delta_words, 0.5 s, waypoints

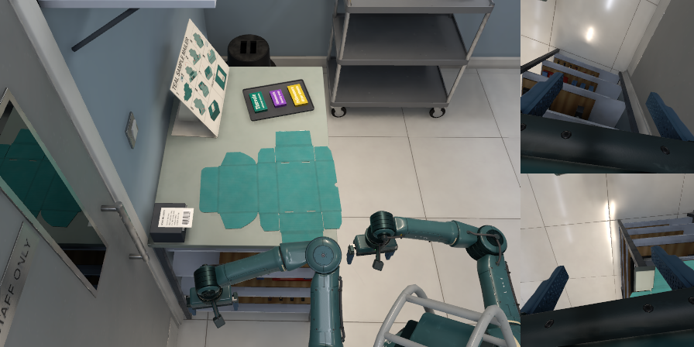R 316 1294 595, 0 100 0, -99 0 -12, 110. L -149 1297 440, 0 100 0, -99 0 -12, 110. Base. Camera 1438, -1 82 58, 100 1 0

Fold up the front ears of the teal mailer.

R right 0 L right 0 tipaway 0 B543412569
